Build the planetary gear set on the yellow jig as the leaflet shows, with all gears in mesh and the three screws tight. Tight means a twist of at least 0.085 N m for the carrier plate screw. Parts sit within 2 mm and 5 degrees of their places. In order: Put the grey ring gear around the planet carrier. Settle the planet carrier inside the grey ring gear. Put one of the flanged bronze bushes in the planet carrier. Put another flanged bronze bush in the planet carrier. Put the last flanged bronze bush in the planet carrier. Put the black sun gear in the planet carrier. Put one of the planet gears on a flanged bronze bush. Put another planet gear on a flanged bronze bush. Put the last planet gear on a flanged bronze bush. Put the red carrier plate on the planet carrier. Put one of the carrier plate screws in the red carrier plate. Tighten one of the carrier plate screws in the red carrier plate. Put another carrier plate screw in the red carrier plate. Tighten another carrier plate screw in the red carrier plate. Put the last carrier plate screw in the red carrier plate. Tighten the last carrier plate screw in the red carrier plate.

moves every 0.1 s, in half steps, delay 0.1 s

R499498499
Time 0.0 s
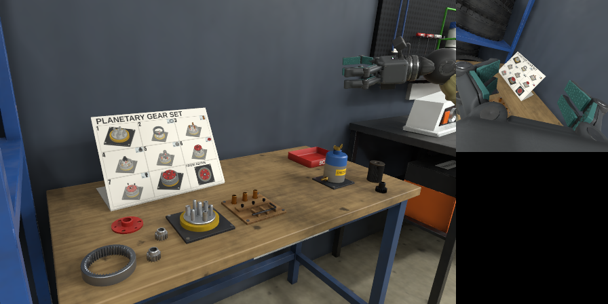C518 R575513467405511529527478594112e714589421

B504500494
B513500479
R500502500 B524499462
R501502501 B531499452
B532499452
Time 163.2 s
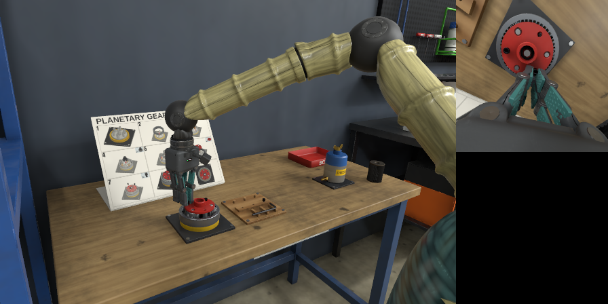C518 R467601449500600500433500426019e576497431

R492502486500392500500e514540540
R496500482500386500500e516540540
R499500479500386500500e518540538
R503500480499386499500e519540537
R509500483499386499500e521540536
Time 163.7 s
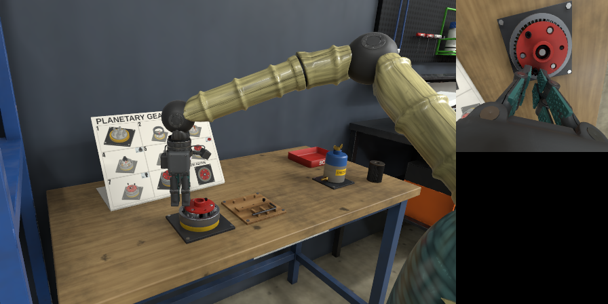C518 R466601445500600500517500401015e580505439

R509500486499402501486e519534529
R501500496500482500500e504506504
R493500507500568500500
R490500515500608500500e478464469
R493500518500616500500e478462466
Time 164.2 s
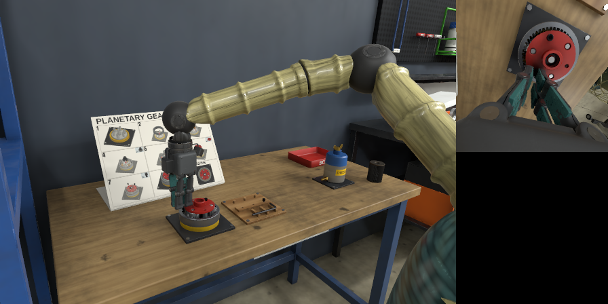C518 R466601444500600500543500410009e581507441

R498500518501616499500e479460462
R503498520503614500500e482458459
R507498518503614500500e482456456
R508498514503598500510e484462460
R500498503501518499505e493492490
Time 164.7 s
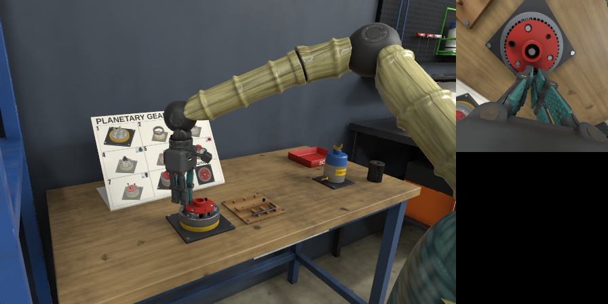C518 R467602449500600499440499420009e576497431

R493498490501430499500
R493502484501392499500e514538540
R496500482500386500500e516542543
R500500480500386500500e518542538
R505500479500386500500e521540536
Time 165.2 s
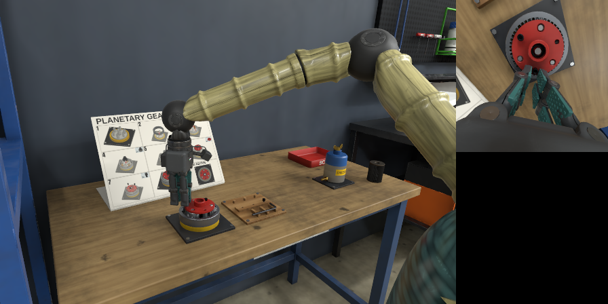C518 R466601446500600500495500400014e579503437

R507500482499386499500e521540536
R509500486499402499486e518534530
R501502499500482500500e503506506
R493500510500568500500
R490500515500608500500e479464467
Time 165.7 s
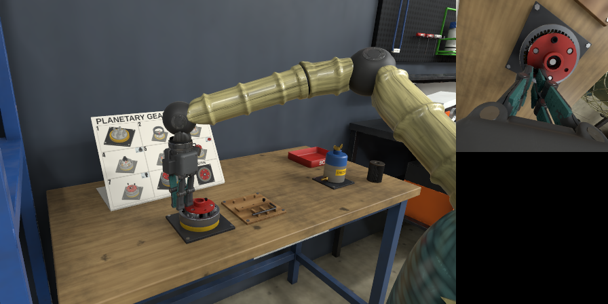C518 R467601443501600500567500426009e583511444

R493500518501616501500e482462464
R498500518503616500500e482460462
R503500520501616499500e482458459
R507498518501614499500e482456456
R508498514503598500510e485460459
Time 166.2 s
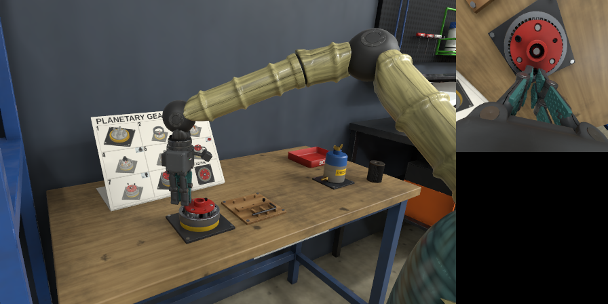C518 R466602448500600499467499406009e578501435

R501498501503516500505e496490490
R493498490501430499500
R493502484501392499500e512538538
R496500482500386500500e515542541
R500498480500386500500e518542538
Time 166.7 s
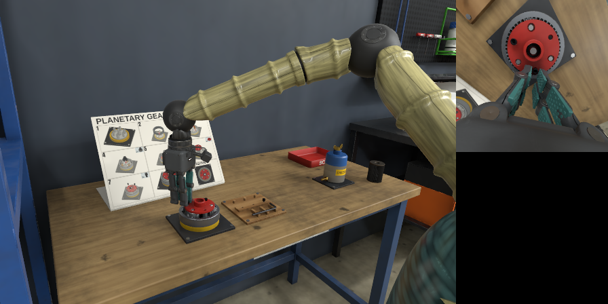C518 R466602447500600500474500403014e578501435

R503500480500386500500e518540536
R507502482499386499500e521540536
R509500486499402499486e518534530
R501500499500484500500e503506506
R493500510500570500500
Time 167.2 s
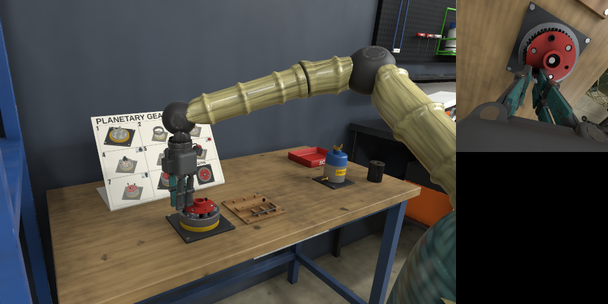C518 R467601443501600500570499429013e583512445

R490500515500608500500e481464469
R493500518503616500500e481462466
R498500518503616500500e482460462
R503498520503614500500e482458459
R507498518503614500500e482456456
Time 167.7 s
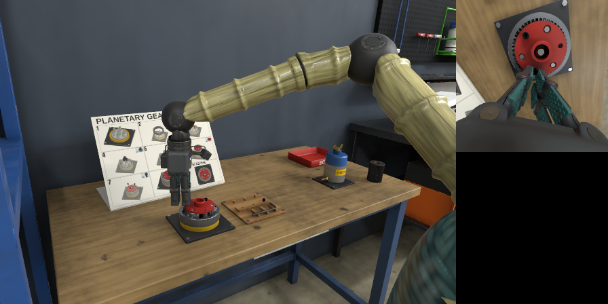C518 R466601447500600499488499401009e579504437

R508498514501598499510e484460460
R501498501501516499505e494492491
R493498490501430499500
R495502486501392499500e514538537
R496502482500386500500e516542540
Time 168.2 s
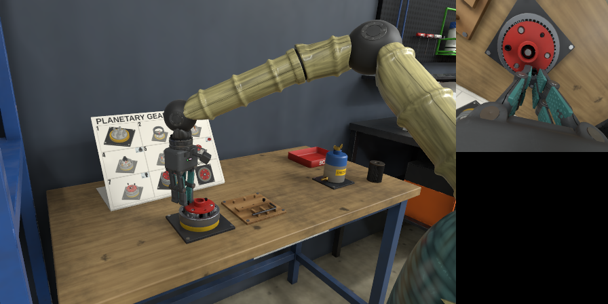C518 R466601448501600499453500412014e577499433

R497500480500386500500e518540538
R503500480500386500500e518540536
R509500483497386500500e522538534
R509500486497400500486e519534529
R503500497500482500500e503506506
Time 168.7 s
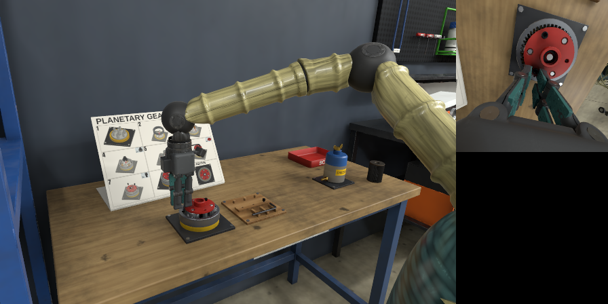C518 R467601443501600500565499424014e583512445

R491500508501570501500
R490500515500608500500e481464469
R493500518501614499500e479464467
R497500520503616500500e481460463
R501500518503616500500e482456459
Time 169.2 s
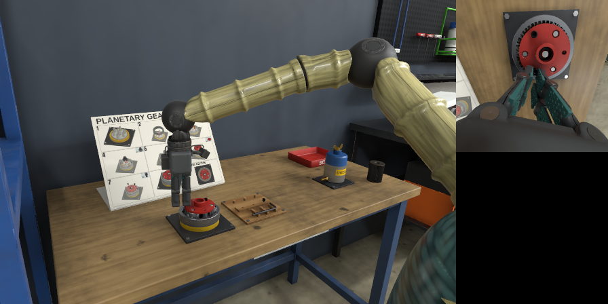C518 R466601446501600499511499401009e580506440

R505500517503614500500e482456456
R508498514503606500500e482458456
R506498509501566499500
R501498504501522499500
hold
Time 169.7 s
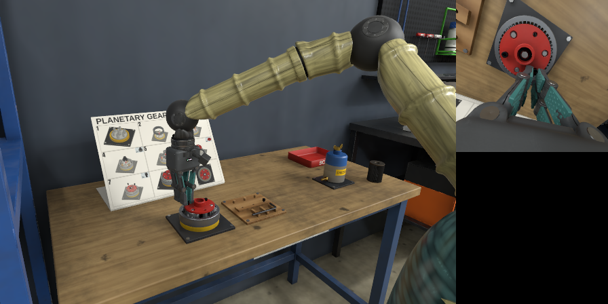C518 R467602450500600499426500432009e576496430

hold
R493498493500450500510
R489500486500402500505e512536538
R492500483500386500500e518544544
R496500482500384500500e518544541
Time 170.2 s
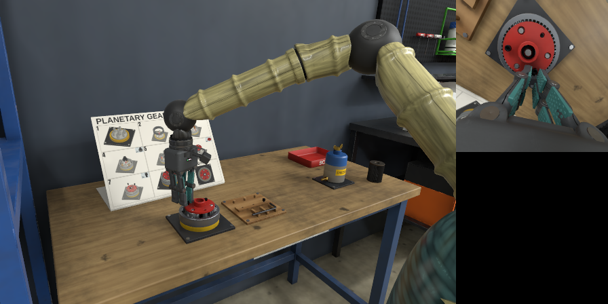C518 R466601448501600500453500412015e577499433

R499498482499386501500e518542538
R503500480499386501500e519540537
R509502483500386500500e521540536
R509500486500402500486e517534528
R501500496499484499500e501506504
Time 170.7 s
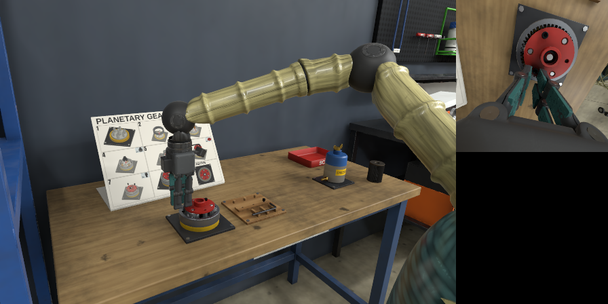C518 R467601443500600500557500418014e583511444

R493500510500570500500
R490500515500608500500e481464469
R494500517501614499500e479464467
R498500518501614499500e482460464
R503498520503614500500e484458460
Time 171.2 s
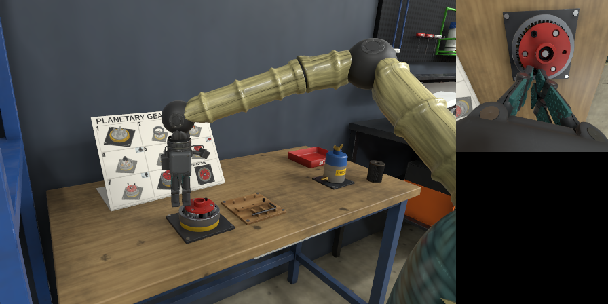C518 R466602446501600499500499400009e579504438

R507498518503614500500e485456456
R508498514503598500510e485460459
R501498501501516499505e496490490
R493498490501430499500e507524524
R492502486501392499500e512540538
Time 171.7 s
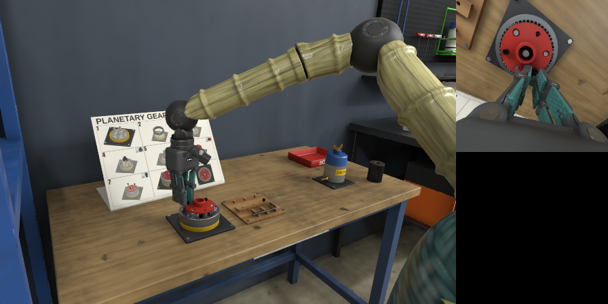C518 R466601448500600499445500417014e578500434

R496502482500386500500e515540538
R499498479500386500500e518538536
R504500482500386500500e519538534
R509502483499390499500e519540534
R509500486500400500486e519534529
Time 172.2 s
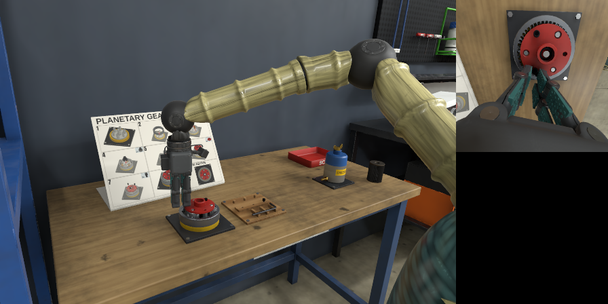C518 R466601444501600500538500408014e581509442

R501500496500474500500e507508507
R493500507500560500500
R490500515500604500500e481466471
R493500518500614500500e482464467
R497498520501614501500e482460464
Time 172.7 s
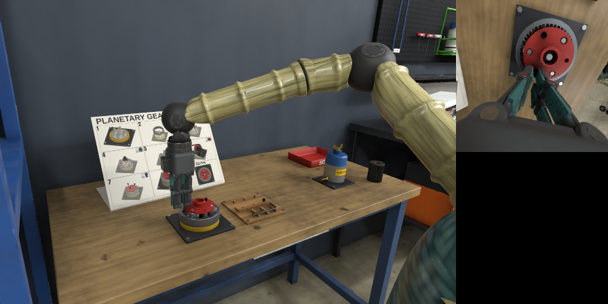C518 R466601444501600500536499407009e581509442

R501498518503612500500e484458460
R505498517504614499500e482456459
R510498516503608497510e484458457
R503498506501536499505e493484484
R494498491501444499500
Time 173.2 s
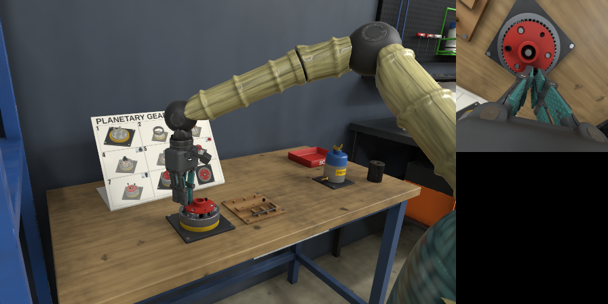C518 R467602449500600499435500424009e577498432

R492500486500396500500e512536536
R495502483500386500500e516544540
R499500482500386500500e518542538
R505500479500386500500e518540536
R507500482500388500500e519538534
